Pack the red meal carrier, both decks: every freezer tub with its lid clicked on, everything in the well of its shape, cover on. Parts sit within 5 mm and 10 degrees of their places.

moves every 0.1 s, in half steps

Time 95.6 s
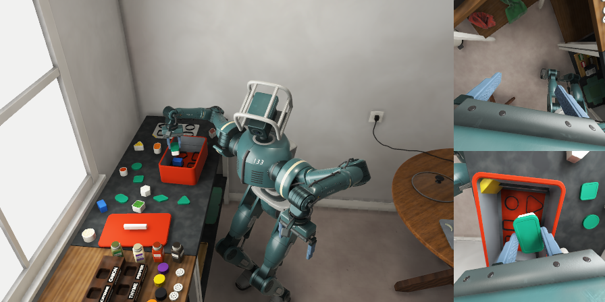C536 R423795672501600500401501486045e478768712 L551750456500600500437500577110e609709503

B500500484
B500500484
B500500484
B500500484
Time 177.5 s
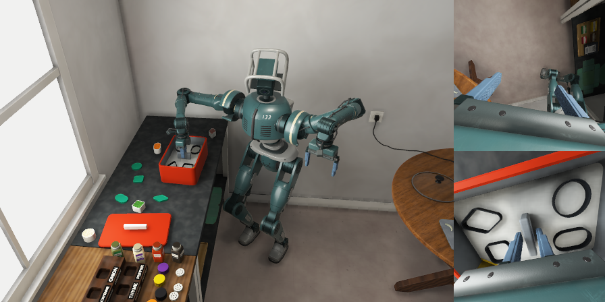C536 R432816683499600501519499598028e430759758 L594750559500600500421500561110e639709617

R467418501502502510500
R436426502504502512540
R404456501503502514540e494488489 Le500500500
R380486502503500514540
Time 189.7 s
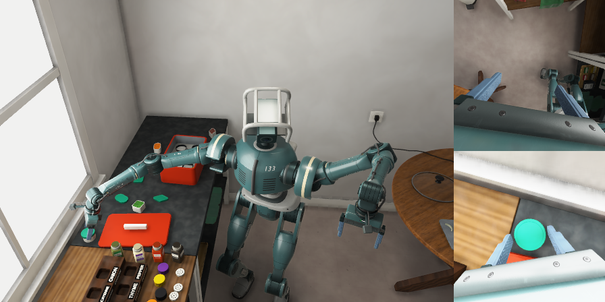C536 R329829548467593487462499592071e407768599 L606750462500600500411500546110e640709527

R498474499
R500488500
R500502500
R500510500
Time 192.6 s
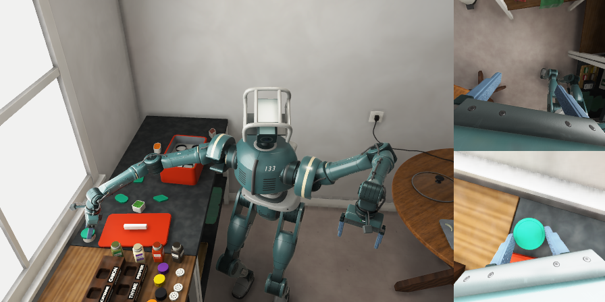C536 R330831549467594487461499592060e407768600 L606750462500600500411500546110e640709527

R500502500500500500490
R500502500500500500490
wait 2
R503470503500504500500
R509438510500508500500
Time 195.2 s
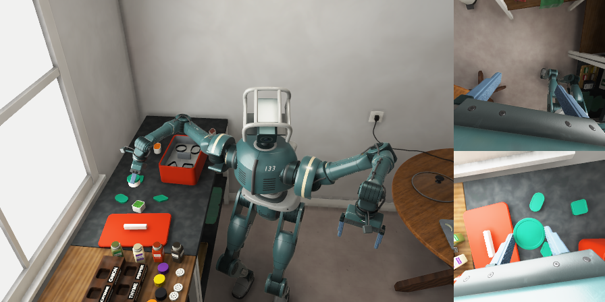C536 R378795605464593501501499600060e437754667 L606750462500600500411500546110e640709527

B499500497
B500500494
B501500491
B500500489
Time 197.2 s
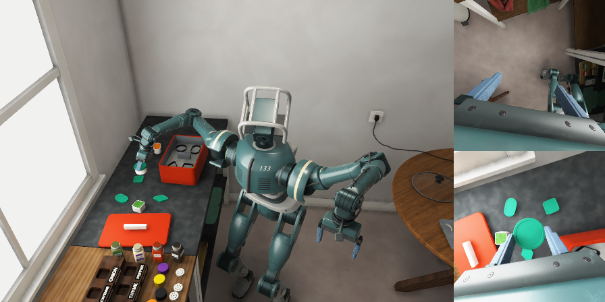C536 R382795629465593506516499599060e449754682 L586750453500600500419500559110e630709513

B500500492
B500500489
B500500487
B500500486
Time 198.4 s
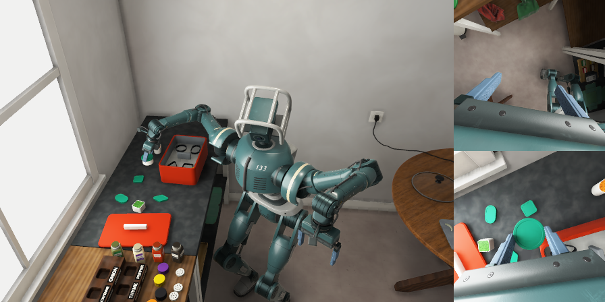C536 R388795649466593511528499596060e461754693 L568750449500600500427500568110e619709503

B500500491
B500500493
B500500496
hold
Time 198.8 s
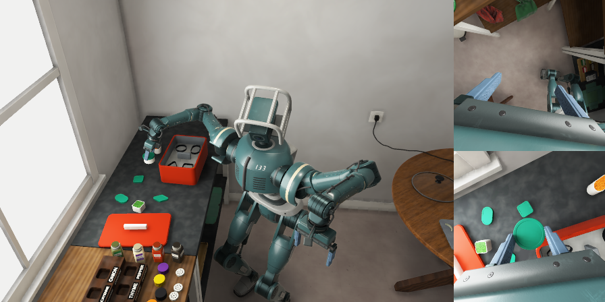C536 R389795652466593511530499595060e463754695 L565750448500600500428500570110e617709501

B500500498
B500500496
B500500493
B500500490
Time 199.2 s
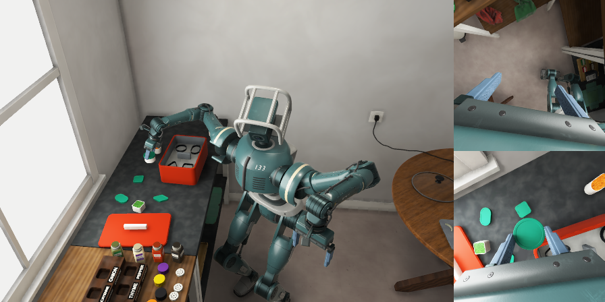C536 R390795654466593512531499595060e465754696 L563750448500600500429500571110e616709500

B500500488
B500500487
B500500485
B500500484
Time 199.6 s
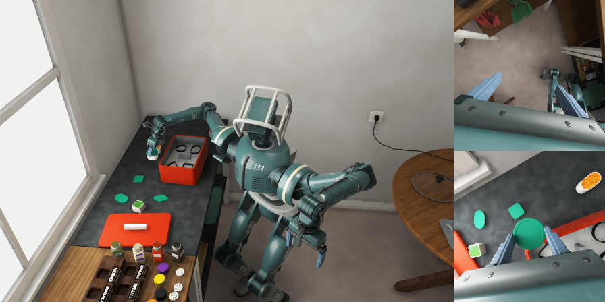C536 R393795660467593513535499594060e469754699 L557750447500600500432500574110e613709497

B500500483
B500500484
B500500484
B500500485
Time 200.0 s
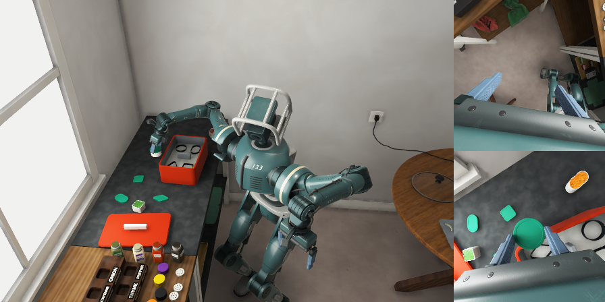C536 R397795668467593515540499592060e474754702 L550750446500600500436500577110e608709494

B500500486
B500500488
B500500491
B500500493
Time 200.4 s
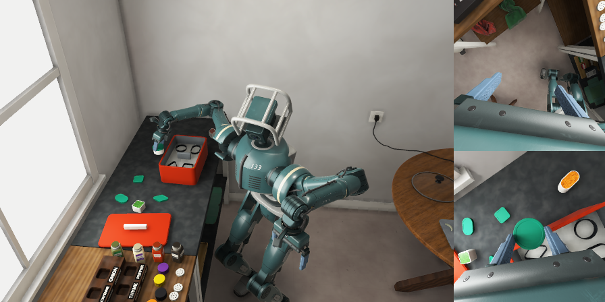C536 R399795673468593516543499590060e479754704 L545750446500600500439500579110e604709491

B500500495
hold
B500500499
B500500497
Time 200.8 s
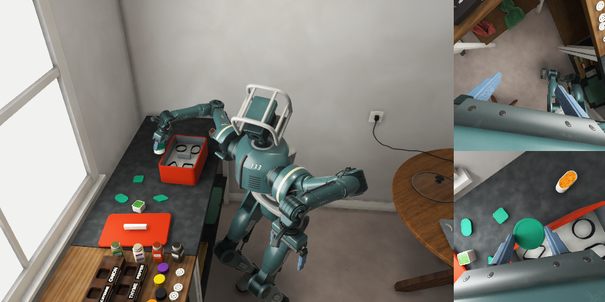C536 R400795674468593516544499590060e480754705 L544750446500600500440500580110e603709491

B500500494
B500500491
B500500488
B500500486
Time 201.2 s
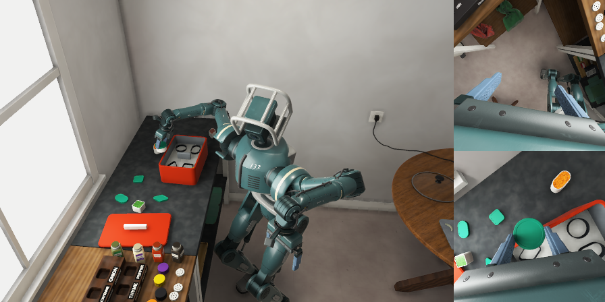C536 R402795678469593517546499589060e483754707 L539750446500600500442500581110e600709489

B500499485
B500499485
B500500484
B500501483
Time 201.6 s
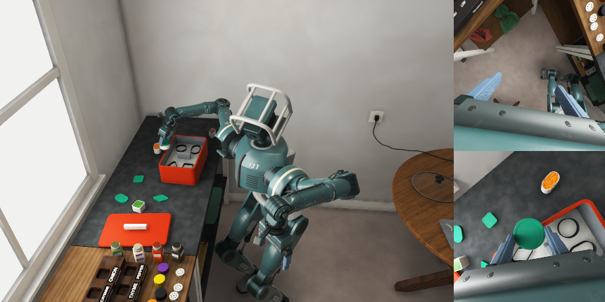C536 R407795685470593519551499586060e488754709 L532750447500600500446500584110e595709487

B500500484
B500500485
B500500486
B500500487
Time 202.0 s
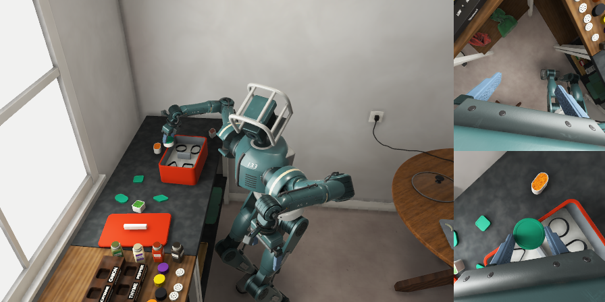C536 R411795691470593520554499584060e494754712 L526750447500600500450500587110e590709484

B500500490
B500500492
B500500495
hold
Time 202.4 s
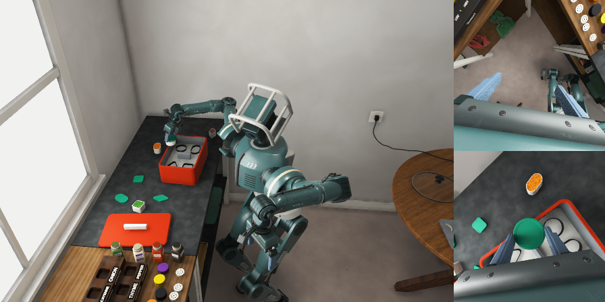C536 R413795693471593521556499583060e497754713 L523750447500600500452500588110e588709483

B500500498
B500500496
B500500493
B500500490
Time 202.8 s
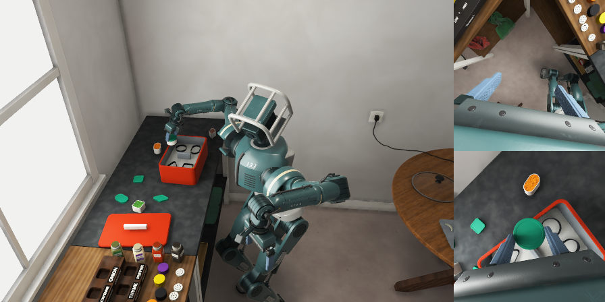C536 R415795695471593521557499582060e498754713 L520750448500600500453500588110e586709482

B500500487
B500500485
B500500484
B500500484
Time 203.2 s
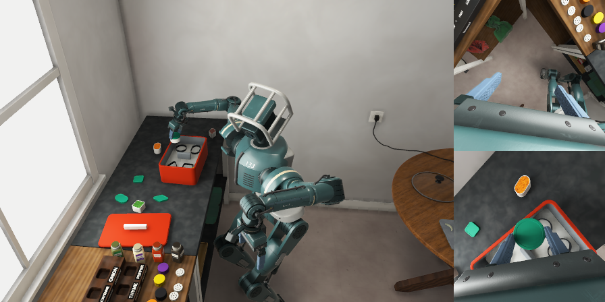C536 R420795701472593522561499579060e503754715 L514750449500600500457500590110e582709480

B500500485
B500500487
B500500488
B500500491
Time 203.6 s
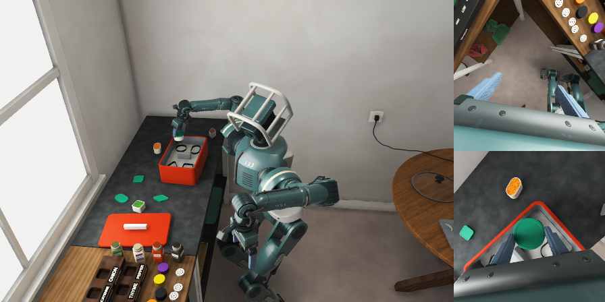C536 R424795706473593524564499577060e509754717 L508750450500600500461500592110e577709479

B500500494
hold
hold
hold
R500536500
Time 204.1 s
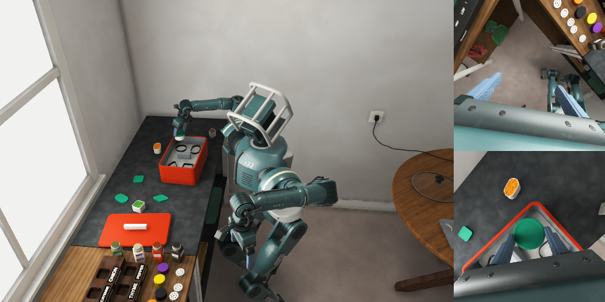C536 R425795706473593524565499576060e510754717 L507750450500600500461500592110e576709478

R500572500
R501574503
R502558501e500506500
R500542500
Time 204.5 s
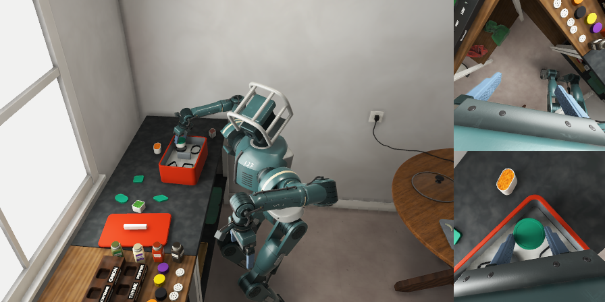C536 R425809707473593524565499576060e511753717 L507750450500600500461500592110e576708478

R500530500
R502524501
R500520500
R500512500
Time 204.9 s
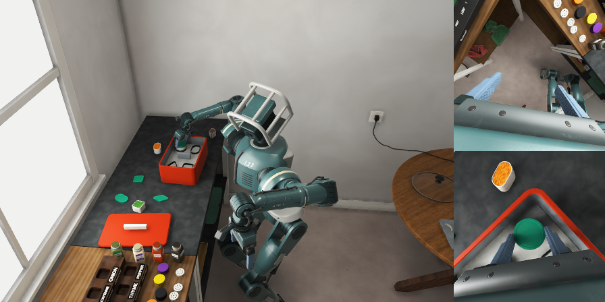C536 R425815707473593524565499576060e510753717 L507750450500600500461500592110e576708478

R501506498498500499500
hold
hold
R500504500498500499515
R500502500
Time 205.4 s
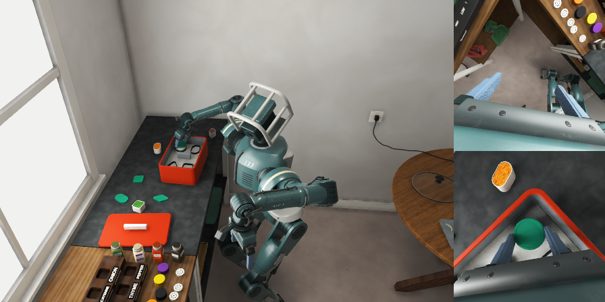C536 R425815707473593523565500576063e510753717 L507750450500600500461500592110e576708478

R500500500
R501498498500500500500
hold
hold
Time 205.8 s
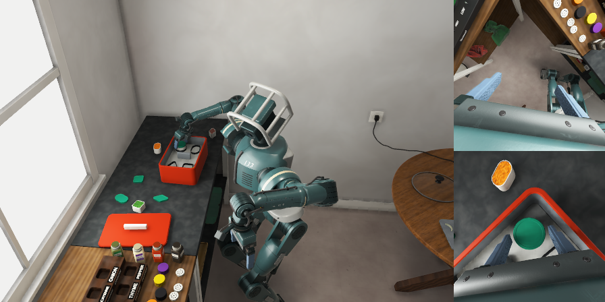C536 R425815707473594523565500576075e510753717 L507750450500600500461500592110e576708478

hold
hold
R497466497497508497500
R489436491496518494500
R461438464492524492500
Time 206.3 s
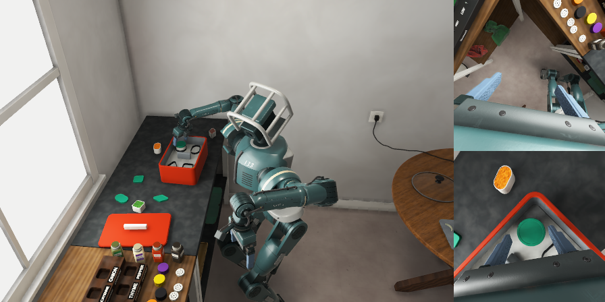C536 R424808706477594523569499572075e508753717 L507750450500600500461500592110e576708478

R431458437490528492497e384516493
R413480423490532492500
R406494418490532492500
R405502415490530494500
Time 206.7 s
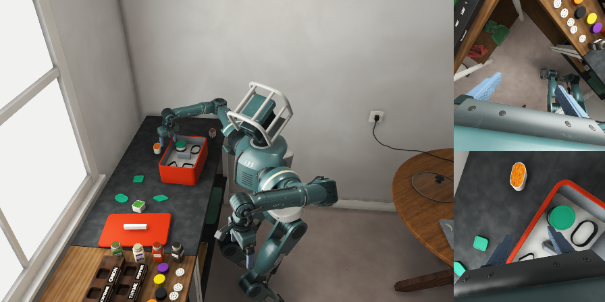C536 R407802690488597520584499554072e480755712 L507750450500600500461500592110e576708478

R405504415489530495500
R405510415487532495500
R405518415487532495500
R406530418488530497500
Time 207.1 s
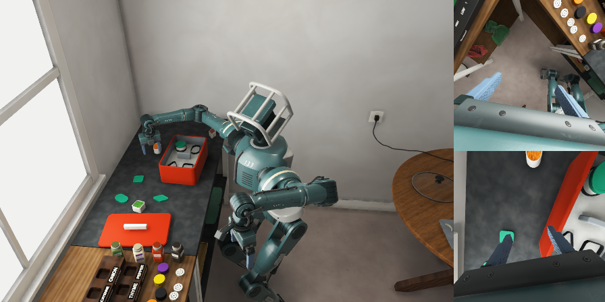C536 R386805672497599513595499532072e455758697 L507750450500600500461500592110e576708478

R413546423487530499500
R426568434487530499500
R442582448489528500500
R464582468491522501500
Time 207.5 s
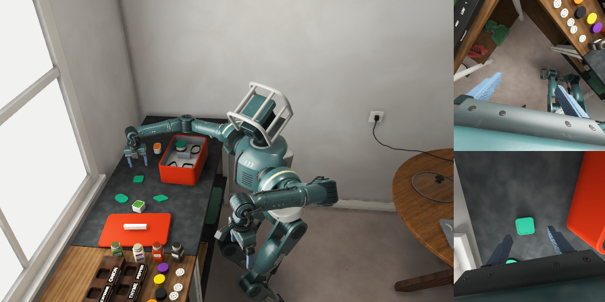C536 R370818657501600504599498510072e440763679 L507750450500600500461500592110e576708478

R482568486492516503500
R494540500495510502500
hold
R498500499
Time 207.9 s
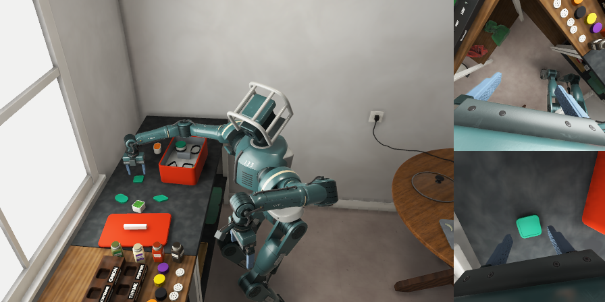C536 R368828655501600500600499502072e439767676 L507750450500600500461500592110e576708478

hold
R500504500
R500528500501498503500
R500552500
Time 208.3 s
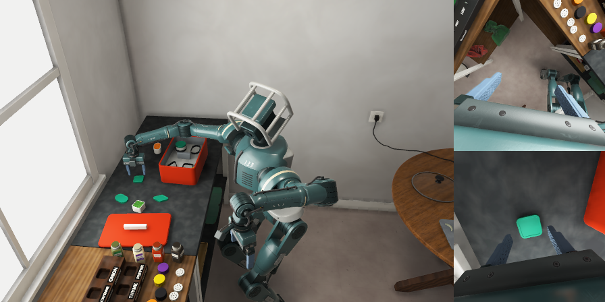C536 R368830655500600501600500502072e439768676 L507750450500600500461500592110e576708478

R500552500
R500536500500498500460
R500518500500498500460
R500508500500500500460
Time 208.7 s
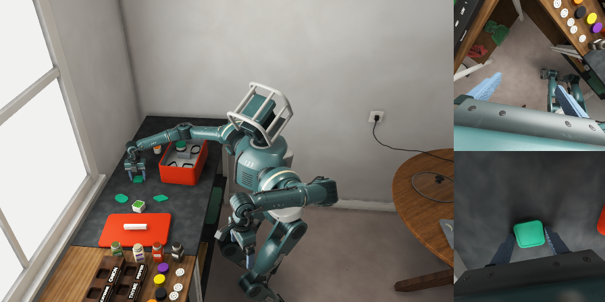C536 R368838655500600501600500503057e439771674 L507750450500600500461500592110e576708478

R500504500500500500460
R500504500500500500490
R500504500500500500490
R500504500500500500490
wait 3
R501474492500506500500
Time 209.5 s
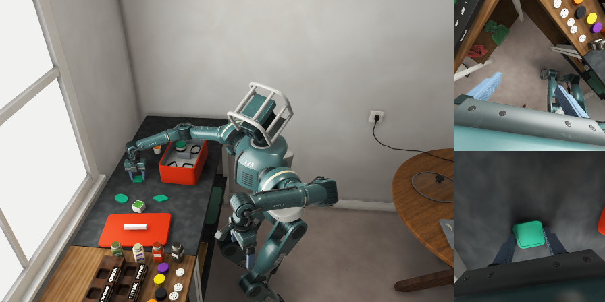C536 R368838655500600501600500503055e439771674 L507750450500600500461500592110e576708478

R505444478500512500500
R513428449500518500500
R522432422500522500500
R526448402500522500500
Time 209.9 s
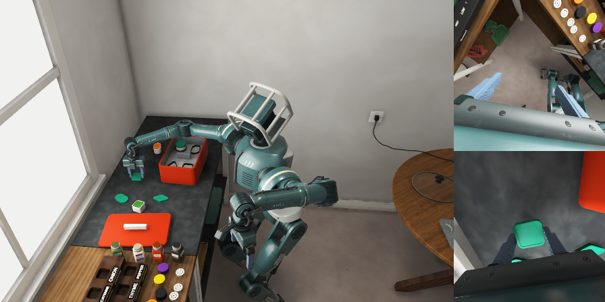C536 R370825644500600501600500491055e438767675 L507750450500600500461500592110e576708478

R526462392500522500500
R527474388500522500500
R527482388498522499500
R526490390498520499500e478492448
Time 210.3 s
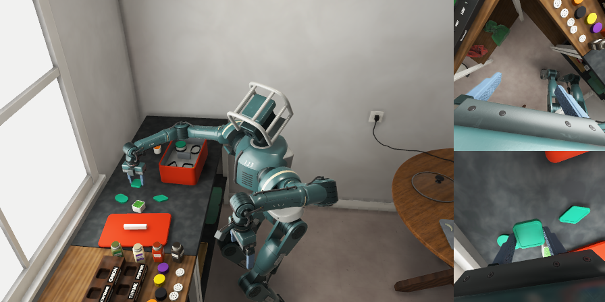C536 R376819620500600501597501474055e435766667 L507750450500600500461500592110e576708478

R524494395500520500500e480494444
R522496412500518500500
R518498432500514500500
R509500463
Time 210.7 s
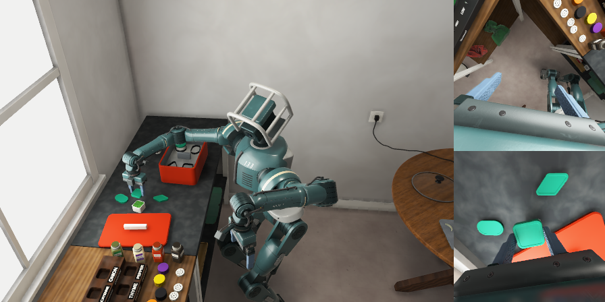C536 R381818601500600501592501462055e431765656 L507750450500600500461500592110e576709478

hold
hold
hold
hold
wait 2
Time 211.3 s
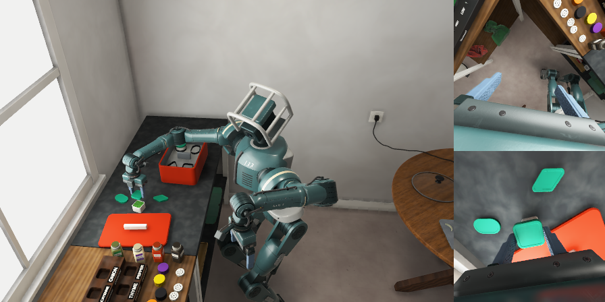C536 R381818599500600501592501461055e431765655 L507750450500600500461500592110e576709478

hold
hold
R496524488498502499500
R492548477
R492552482
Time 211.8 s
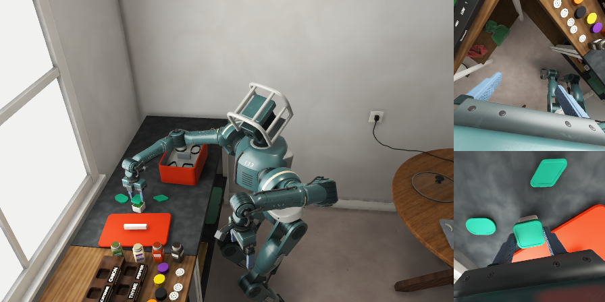C536 R380825597500600501592500460055e431767652 L507750450500600500461500592110e576709478

R496540494
R500528500
R500520500
R500514500
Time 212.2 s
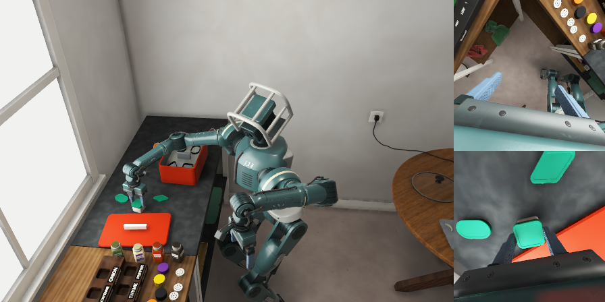C536 R380830596500600500592500460055e431770651 L507750450500600500461500592110e576709478

R500510500
R500506500
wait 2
R500510500
R500516500
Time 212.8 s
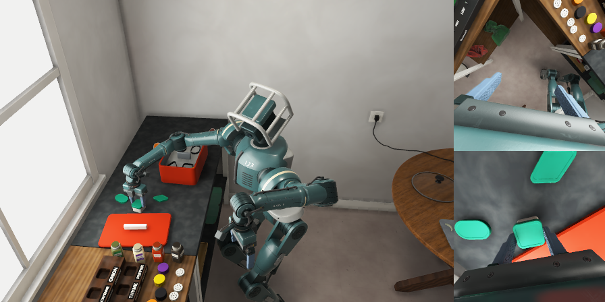C536 R380831596500600500592500460055e431771650 L508750450500600500461500592110e576709478

R502520501
R502524501
R502524501
hold
hold
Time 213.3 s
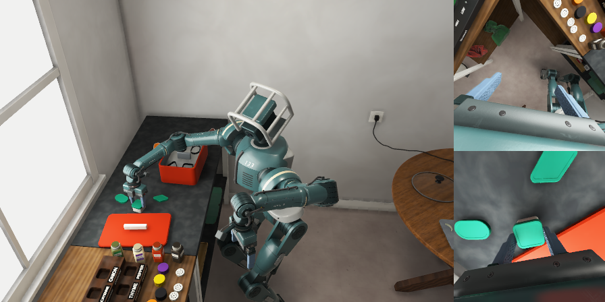C536 R380831596499600500592501460055e431771650 L508750450500600500461500592110e576709478

R502510501
R501494503500500500500
R504466506500498500500
R509432510500496500500
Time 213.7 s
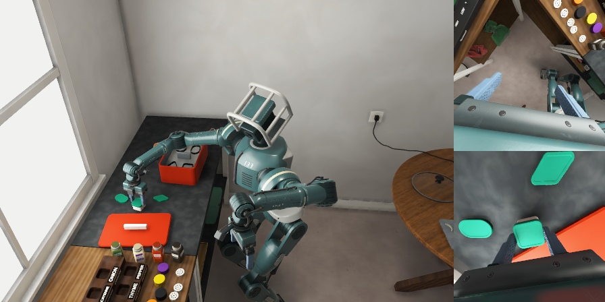C536 R381826597499600500592501461055e431770652 L507750450500600500461500592110e576709478

R521410522500494500500
R536406539500494500500
R550414556499494497500
R561426567501492498500
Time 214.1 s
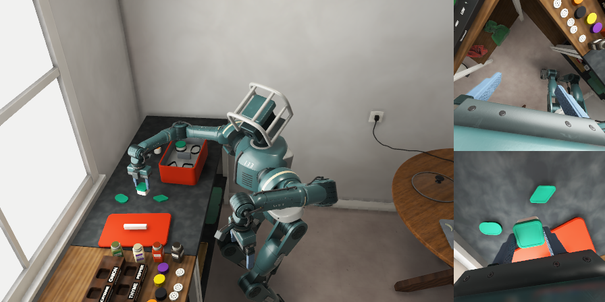C536 R389807606499600500594501466055e433762664 L507750450500600500461500592110e576709478

R570442577501492498500
R576454582501494498500
R579468585501494498500
R579474587501492498500
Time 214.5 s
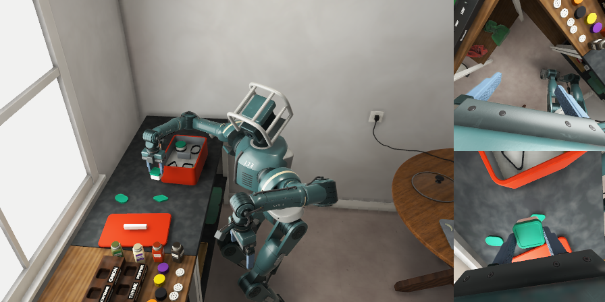C536 R406798624499600500596501471055e443759684 L507750450500600500461500592110e576709478

R580482588501492498500
R582488588501492498500
R582494588501492498500
R582496588501494498500
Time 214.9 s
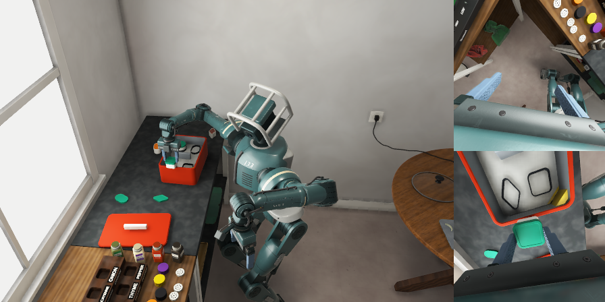C536 R423796643499600500597501477055e461757702 L507750450500600500461500592110e576709478

R579500585501494498500
R574502578501494498500
R558508563499494497500
R541512543
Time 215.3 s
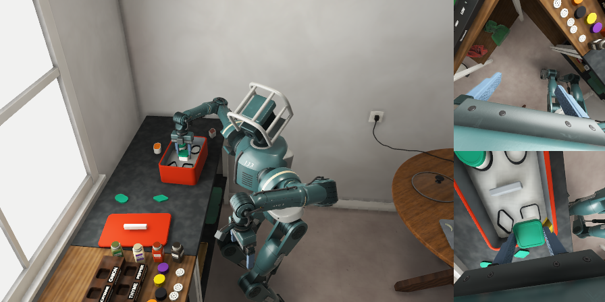C536 R437796659500600500598500481055e484754714 L507750450500600500461500592110e576709478

R521510522501498498500
hold
hold
hold
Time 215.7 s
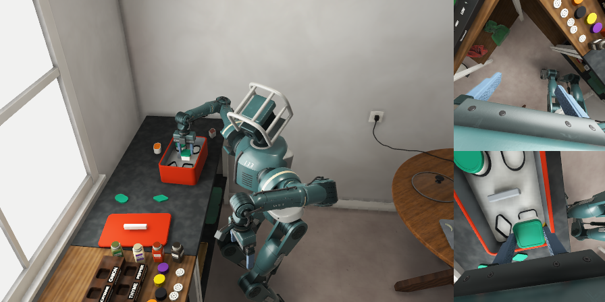C536 R439797660501600500598499481055e489754715 L507750450500600500461500592110e576709478

R499504502
R497526501e500504500
R496550500502500501500e500504500
R496558498e505500504
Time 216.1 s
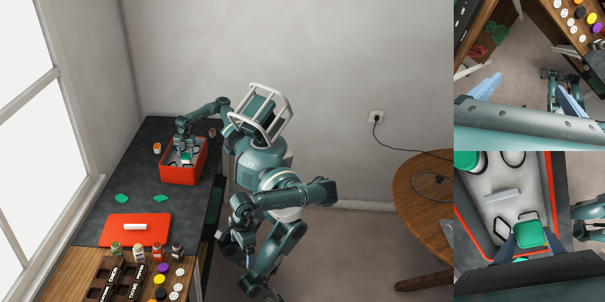C536 R438805660501600501598500481055e489754715 L507750450500600500461500592110e576709478

R500556500e504498502
R500542500
R500530500
R500522500
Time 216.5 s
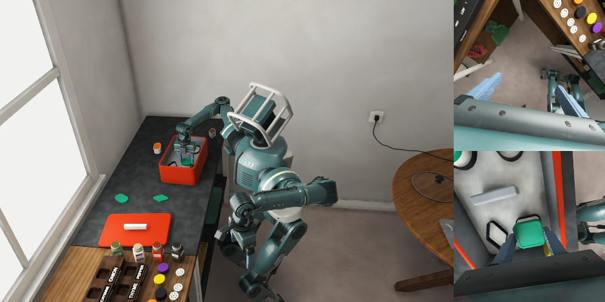C536 R438813660500600501598500481055e489754715 L507750450500600500461500592110e576709478

R500520500
R500512500
hold
hold
R500504500500500500513
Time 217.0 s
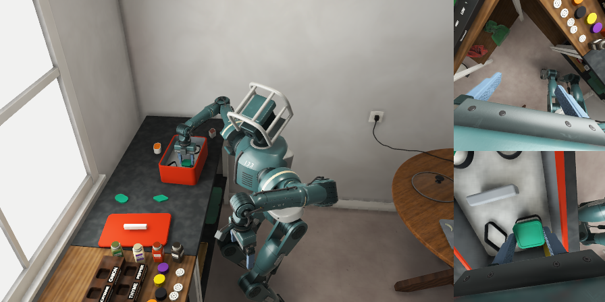C536 R438815660500600501598500481055e489753715 L507750450500600500461500592110e576709478

R500502500
R500500500
hold
hold
hold
